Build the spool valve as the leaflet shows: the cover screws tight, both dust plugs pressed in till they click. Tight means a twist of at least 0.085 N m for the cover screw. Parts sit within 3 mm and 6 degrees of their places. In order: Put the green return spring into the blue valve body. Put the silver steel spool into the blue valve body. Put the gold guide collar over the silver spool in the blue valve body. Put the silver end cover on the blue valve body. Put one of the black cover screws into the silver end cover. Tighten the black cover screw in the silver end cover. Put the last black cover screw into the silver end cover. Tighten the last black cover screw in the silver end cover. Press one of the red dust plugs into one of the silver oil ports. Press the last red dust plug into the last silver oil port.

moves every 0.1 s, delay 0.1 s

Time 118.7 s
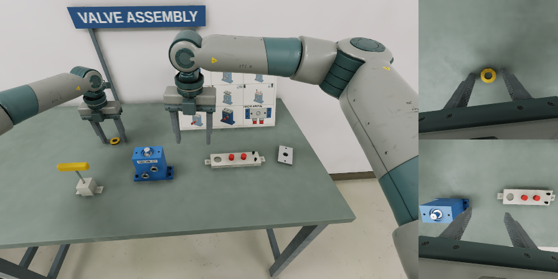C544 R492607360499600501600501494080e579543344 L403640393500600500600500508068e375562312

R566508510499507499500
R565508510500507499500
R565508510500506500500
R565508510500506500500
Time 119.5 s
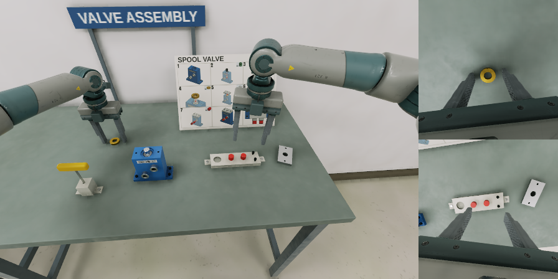C544 R537614368499600500598501479080e616549329 L403640393500600500600500508068e375562312

R565509510500507500500e539507472
R564510510500507500500e536506472
R559517509500506499500
R551524508500505499500
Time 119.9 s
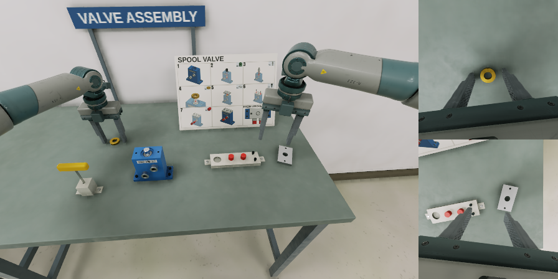C544 R559617372499600500596501471080e629551319 L402640393500600500600500508068e375562312

R534530505
R518529502
R505519500
R501509499
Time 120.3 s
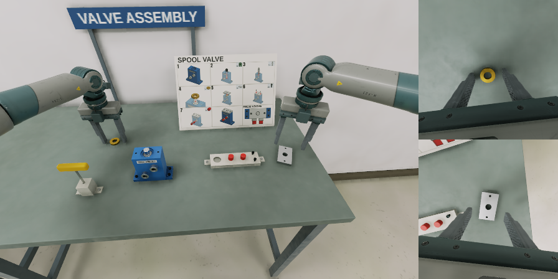C544 R570627374500600499595500468080e633556316 L402640393500600500600500508068e375562312

hold
hold
hold
hold
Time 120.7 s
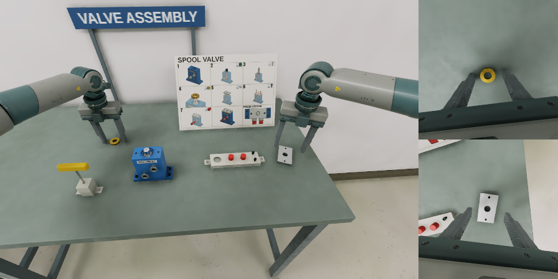C544 R571629374500600500595500468080e633556316 L402640393500600500600500508068e375562312

hold
R498498499 L499499499
hold
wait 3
L500499498500500500463
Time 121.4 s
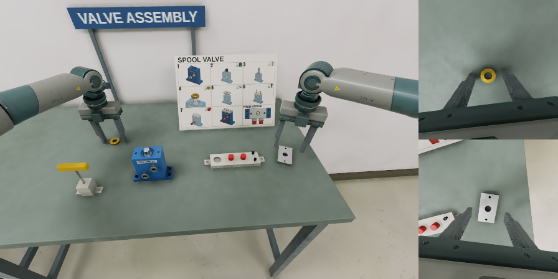C544 R570629374500600500595500468080e633556316 L402640393500600500600500508068e375562312

hold
hold
hold
L500492499
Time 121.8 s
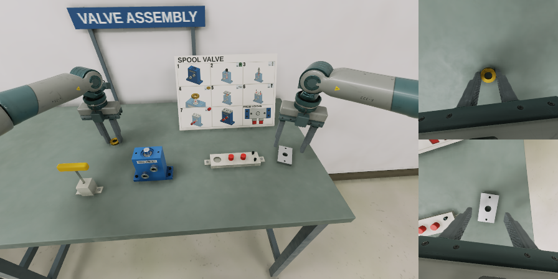C544 R570629374500600500595500468080e633556316 L402640393500600500600500508037e375562312

L500478499
L506464494
L516454485
L528455474
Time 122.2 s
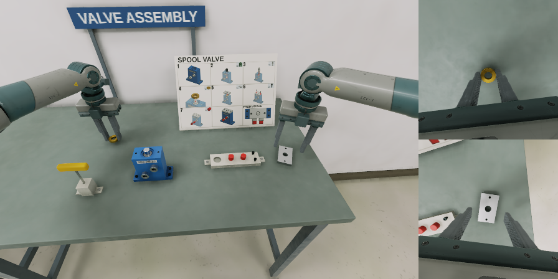C544 R570629373500600500595500468080e633556316 L403632392500600500600500508037e373558311

L538460466
L544467461
L548471459
L548472458
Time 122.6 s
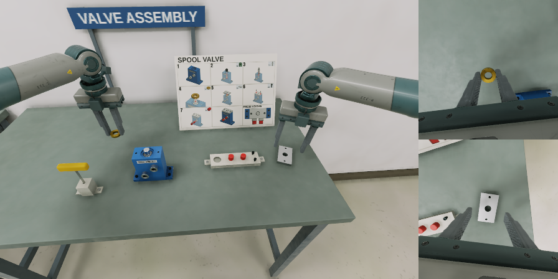C544 R570628374500600500595500468080e633556316 L416619381499600501600501508037e370552309

L548472458
L548472458
L549472458e509483506
L548473458
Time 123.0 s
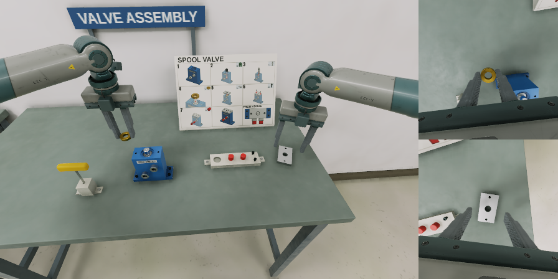C544 R570629374500600500595500468080e633556316 L433610367499600501600500508037e371547309

L548474458
L541485464
L528502476
L515512487
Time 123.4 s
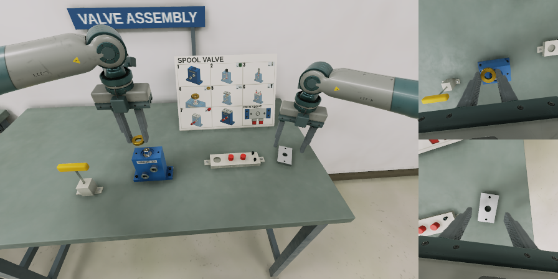C544 R570629374500600500595500468080e633556316 L448603354499600501600501508037e375543312

L505511495
hold
L500500498
hold
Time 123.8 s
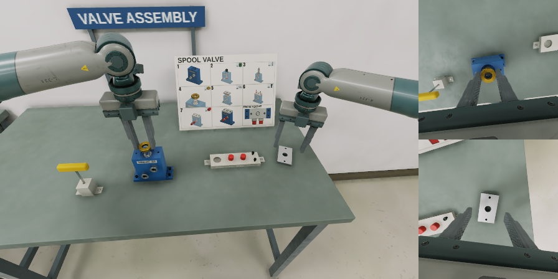C544 R570629374500600500595500468080e633556316 L451606352500600500600500508037e376544313

hold
L499501499
L499503499
L499505499
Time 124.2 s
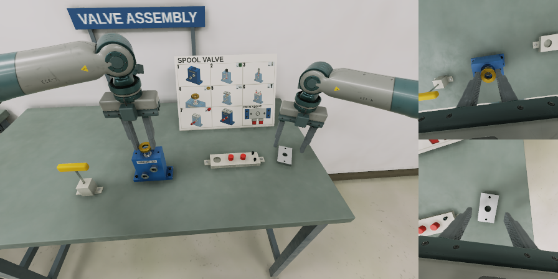C544 R570629374500600500595500468080e633556316 L451606352500600500600500508037e375545313

L499506499
L499506499
L500506499
L500506499
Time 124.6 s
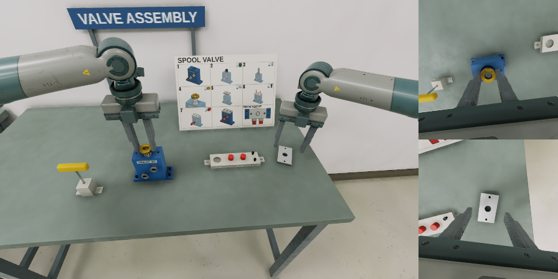C544 R570629374500600500595500468080e633556316 L451609352500600500600500508037e375546313

L500506499
L499506499
L499506499
L499505499
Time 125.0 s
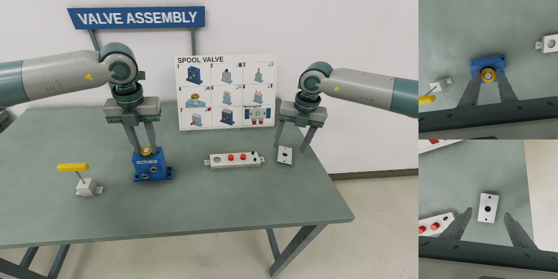C544 R570629374500600500595500468080e633556316 L451611353500600500600500508037e375547313

hold
hold
hold
L500499498
hold
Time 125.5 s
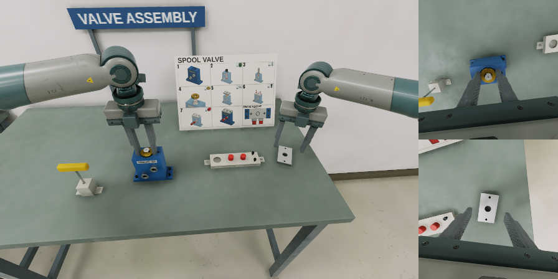C544 R570629374500600500595500468080e633556316 L451612353500600500600500508037e375548313

L500499498500500500514
L500499499500500500512
hold
L499500499
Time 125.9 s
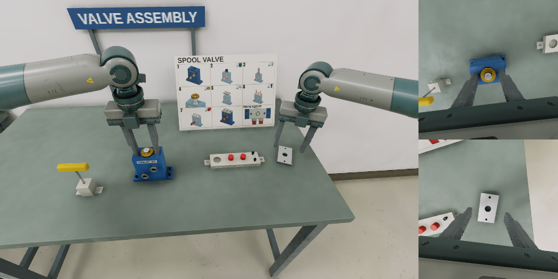C544 R570629374500600500595500468080e633556316 L451612352500600500600500508049e375548313

hold
hold
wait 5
R499509500 L499487498
R499518501 L497474497
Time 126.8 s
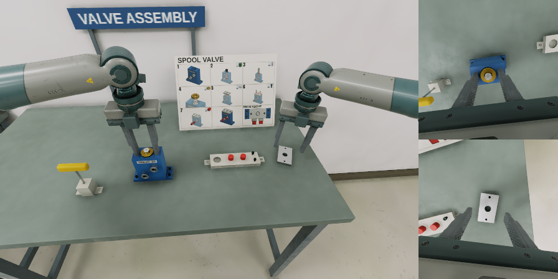C544 R570629374500600500595500468080e633556316 L451612352500600500600500508049e375548313

R499524501 L490462489e493478492
R500522500501500500500 L480459478e481477482
R499518499 L470461467e471480473
R499514498 L464464461e467484468
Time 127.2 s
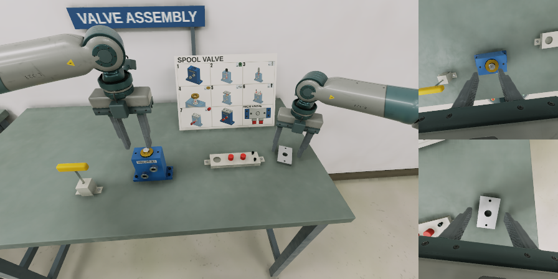C544 R570637374500600500595500468080e632560316 L445598346500600501600500508049e370540307

R499509498 L462468458e466487465
R499504500 L461469458e466488462
L461469458
L461469458
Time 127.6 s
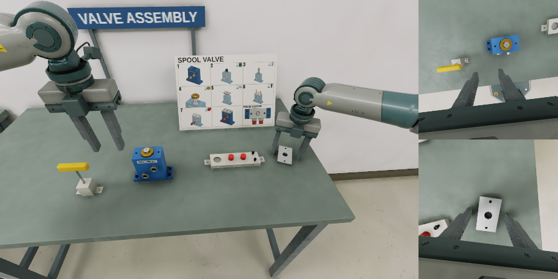C544 R570640374500600500595500468080e632561317 L432588333500600501600500508049e358535294

L462469457
L462470457
L462469458
L463471460
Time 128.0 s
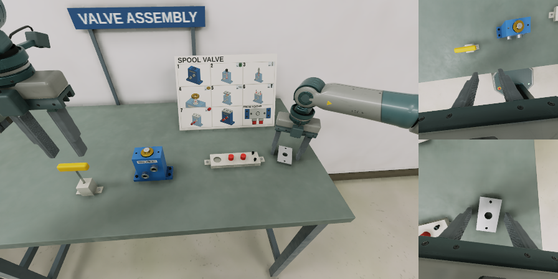C544 R570640375500600500595500468080e632561317 L419577318500600501600500508049e347533279

L469475466e482497463
L477481474e487498472
L487489484e493498484
hold
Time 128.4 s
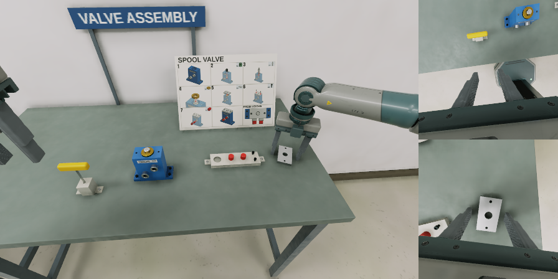C544 R570640375500600501595500468080e633561317 L410570309500600501600500508049e342532267

hold
L500499499
hold
hold
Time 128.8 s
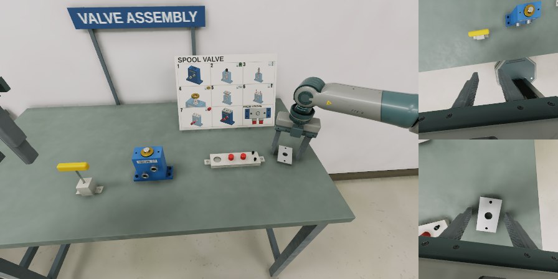C544 R570640375500600500595500468080e632561317 L410570308500600500600500508049e342532267

hold
hold
L501499499
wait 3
R500499499500500500463
hold
hold
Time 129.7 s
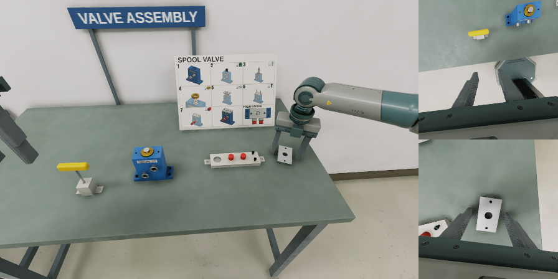C544 R570640375500600500595500468051e632561317 L410570308500600500600500508049e342532267

hold
R500497499
R500486499
R498472498500501500504
R485461496500504500500
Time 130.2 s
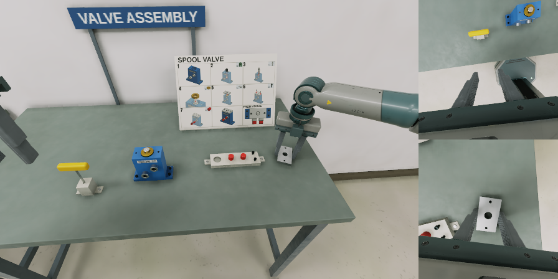C544 R570638375500600500595500468050e633559317 L410570308500600500600500508049e342532267

R470458493500509500500
R453466491500513500500e476484523
R444475490500516500500e469486526
R438482489500517500500
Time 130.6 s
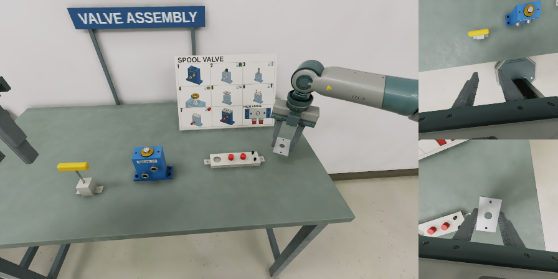C544 R559625373500600501591500458050e626554323 L410570308500600500600500508049e342532267

R437484488500517500500
R436484487500517501500
R437484487500518501500
R437484487500518501500
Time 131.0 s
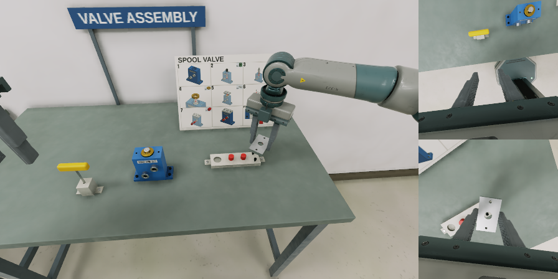C544 R537620369501600501580500440050e612551332 L410570308500600500600500508049e342532267

R437484487500518500500e448488525
R436484488500518500500
R437484488500518501500
R437484488500518501500
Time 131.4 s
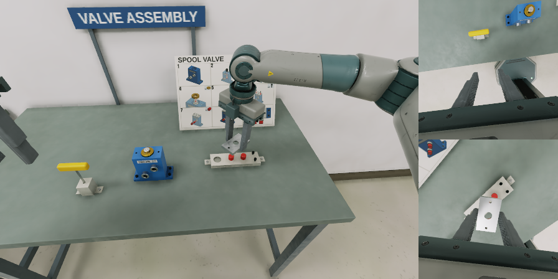C544 R515614365501600500565500424050e594547341 L410570308500600500600500508049e342532267

R438484487500517501500
R438484487500517500500
R437484488500517501500
R437484488501518501500
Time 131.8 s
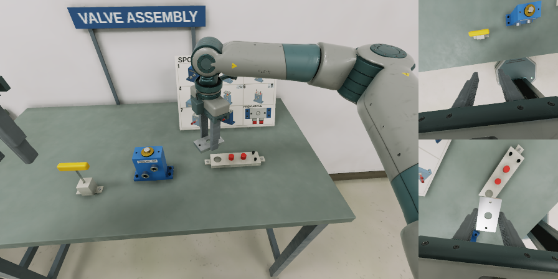C544 R493609361501600500547499412050e574544345 L410570308500600500600500508049e343532267

R437484488501518501500
R438484487501518500500
R438484487500518501500e438488497
R438486487500517501500e439487493
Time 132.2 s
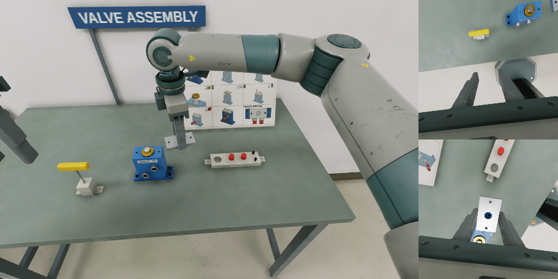C544 R471604357501600500527500404050e552540346 L410570308500600500600500508049e343531267

R442490489501516501500e441491491
R458502491501512501500
R476513494501507501500
R492514498
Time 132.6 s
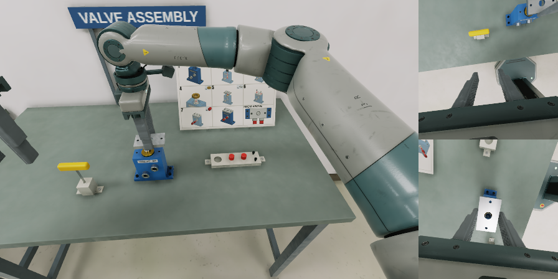C544 R453602353501600500509500400050e537538343 L410570308500600500600500508049e343531267

R499508499
R501501499500500500500
hold
hold
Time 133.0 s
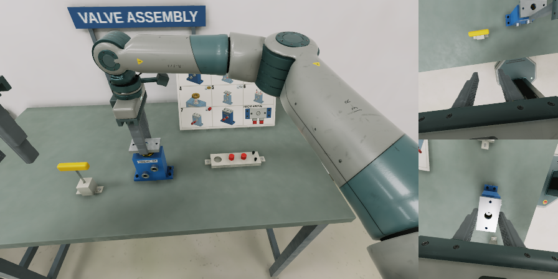C544 R451606353500600500508500400050e535540343 L410569308500600500600500508049e343531267

hold
hold
R503499500
R504499500
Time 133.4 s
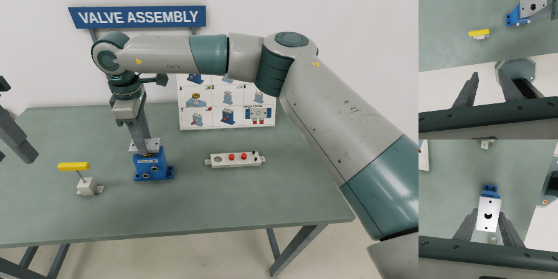C544 R451606353501600500508500400050e536540343 L410570308500600500600500508049e343531267

hold
hold
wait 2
R501500498
R501502497
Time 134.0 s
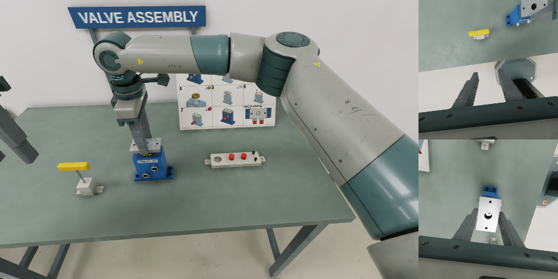C544 R452606353501600500508500400050e536540343 L410570308500600500600500508049e343531267

R501504497
R501505498
R501505499
R501505499
